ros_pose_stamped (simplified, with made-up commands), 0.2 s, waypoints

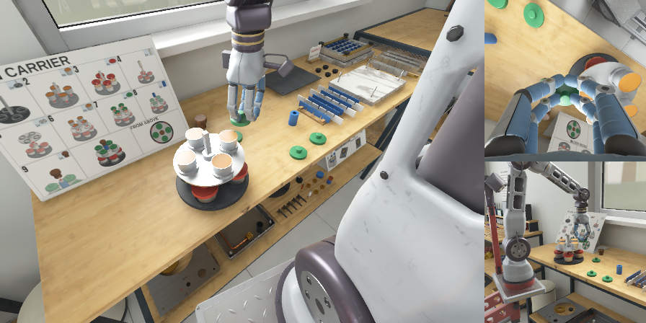R 689 -19 165, 0 -1 -100, -71 71 -1, 0, tips 19 -8 144, 18 6 143, -18 14 147, -18 -15 146. Base. Camera 304 159 462, 62 -26 -74, -39 -92 0
pose: {position: {x: 0.6891, y: -0.0187, z: 0.1650}, orientation: {x: -0.382, y: 0.924, z: -0.006, w: 0.000}}
gripper: {position: 0.0000}
thumb: {thumb_x: 0.0188, thumb_y: -0.0079, thumb_z: 0.1441}
index: {index_x: 0.0184, index_y: 0.0063, index_z: 0.1434}
middle: {middle_x: -0.0184, middle_y: 0.0137, middle_z: 0.1467}
ring: {ring_x: -0.0184, ring_y: -0.0150, ring_z: 0.1463}
base: {forward: 0.0000, left: 0.0000, turn_left: 0.000}

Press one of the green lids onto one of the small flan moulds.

pose: {position: {x: 0.6784, y: 0.0251, z: 0.1890}, orientation: {x: -0.384, y: 0.924, z: 0.000, w: 0.000}}
thumb: {thumb_x: 0.0188, thumb_y: -0.0070, thumb_z: 0.1437}
index: {index_x: 0.0184, index_y: 0.0048, index_z: 0.1428}
middle: {middle_x: -0.0184, middle_y: 0.0034, middle_z: 0.1427}
ring: {ring_x: -0.0184, ring_y: -0.0048, ring_z: 0.1423}
